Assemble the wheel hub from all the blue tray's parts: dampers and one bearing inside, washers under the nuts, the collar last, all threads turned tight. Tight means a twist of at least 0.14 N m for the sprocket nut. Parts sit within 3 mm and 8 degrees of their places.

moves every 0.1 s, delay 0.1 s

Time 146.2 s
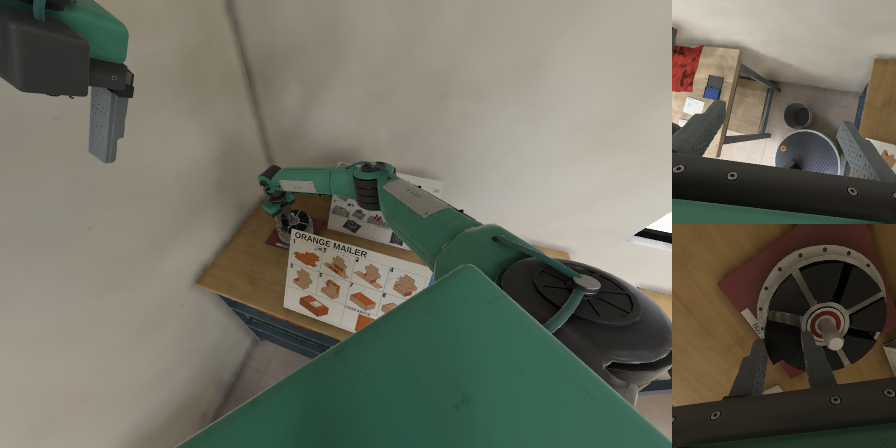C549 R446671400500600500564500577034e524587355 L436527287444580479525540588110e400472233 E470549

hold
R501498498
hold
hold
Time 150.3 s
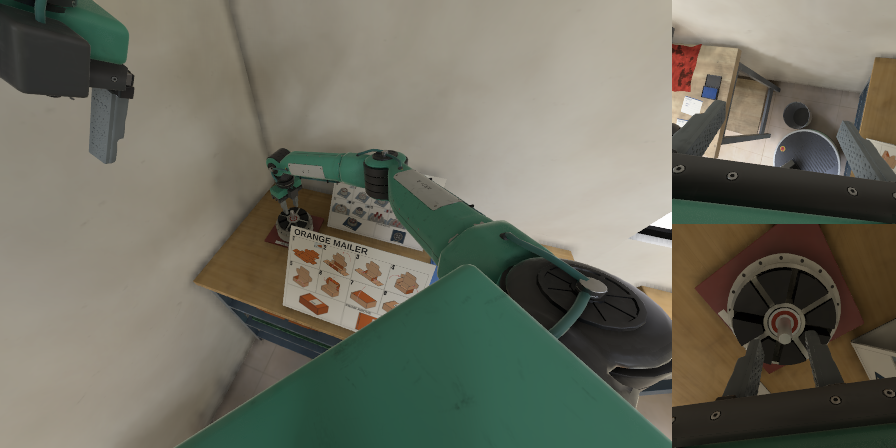C549 R453658409500600500565500576042e530581359 L436527287444580479525540588110e400472233 E470549

Re501511502 L500518498e499521503
Re500511502 L501519498e499521503
Re500511502 L501519498e500521503
Re500510502 L500517499e500519502
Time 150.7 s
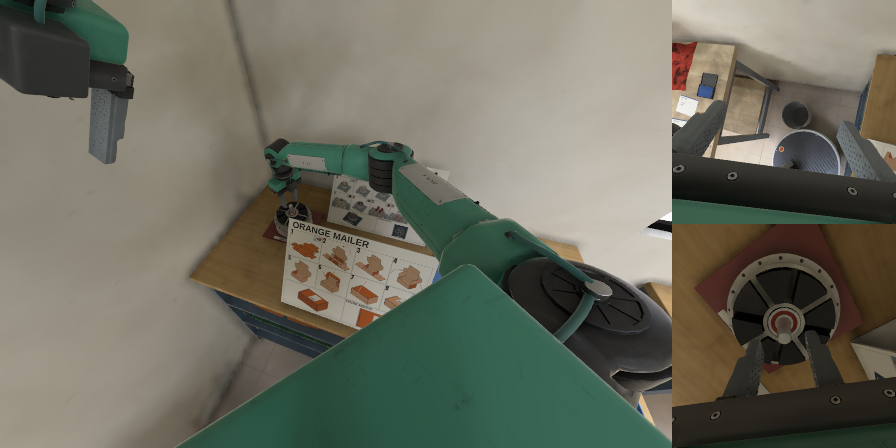C549 R453651409500600500565500576042e531577360 L436527287444580479525540588110e400471233 E470549

R501499498e499509501 L500514499e499517502
Re498507500 L500511498e499514503
R500500498 L500508498e499510503
L500504498
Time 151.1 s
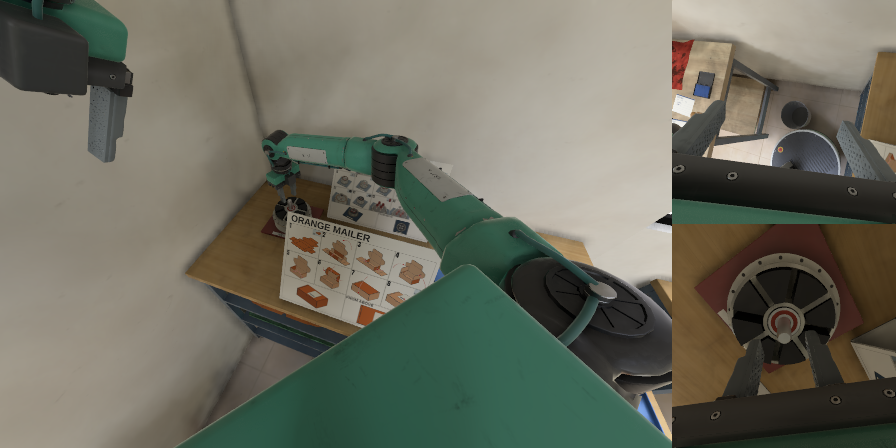C549 R453644409500600500565500576042e533574361 L435526287444580479525541588110e400472233 E470549

hold
hold
hold
R500505499500500500538
R500513499
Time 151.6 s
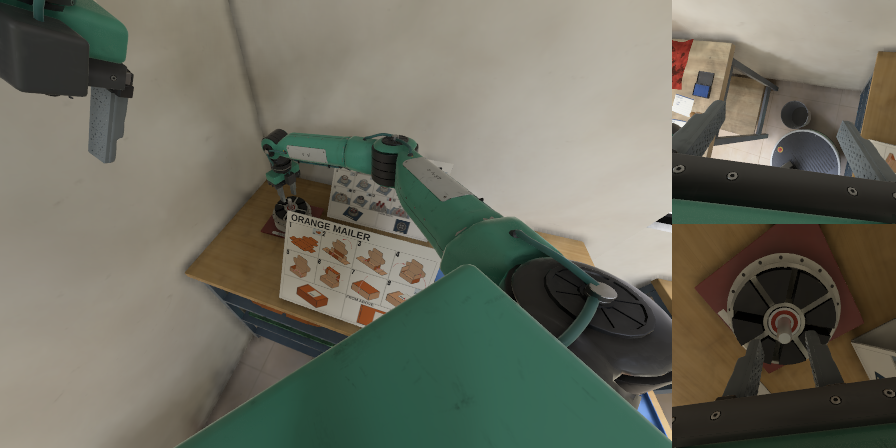C549 R453644409500600500565500576042e533574361 L436527287444580479525540588110e400472233 E470549

R500522499
R500527499
R500524499
R500519498
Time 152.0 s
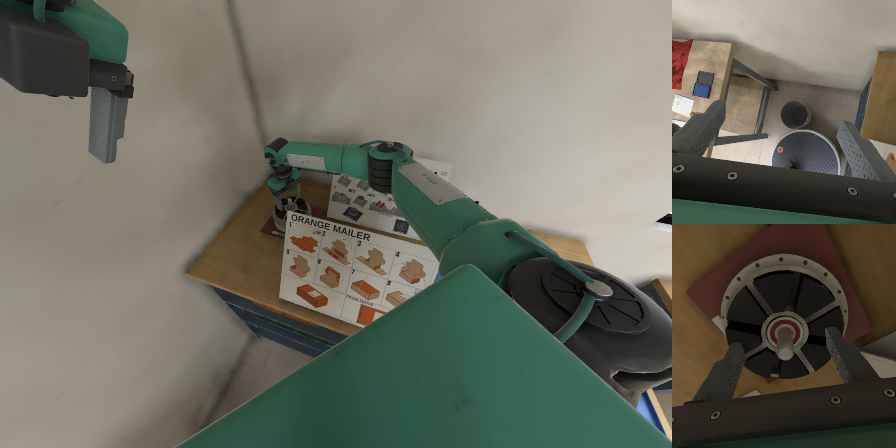C549 R453655409500600500565500576080e530580359 L436527287444580479525540588110e400472233 E470549

R500513498
R501511498
R501511498
R501511498
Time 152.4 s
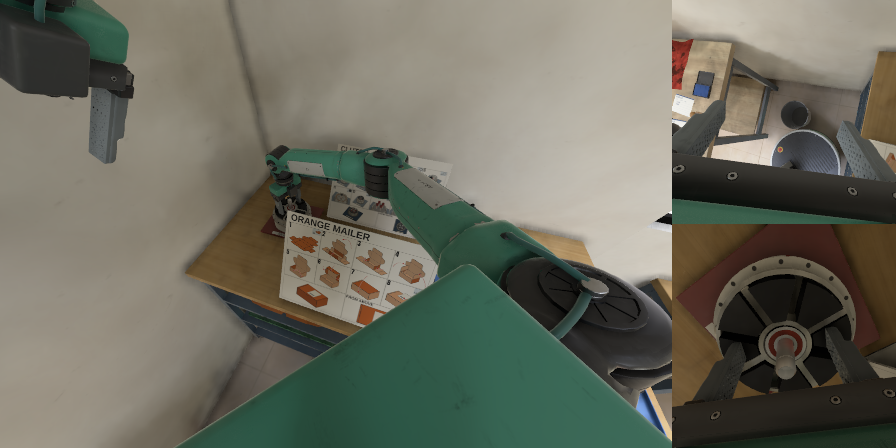C549 R452658410500600500565500576079e528581360 L435527287444580479525540588110e400472234 E470549

R501511498
hold
R501510498
R501505498 L500500500
R502499498
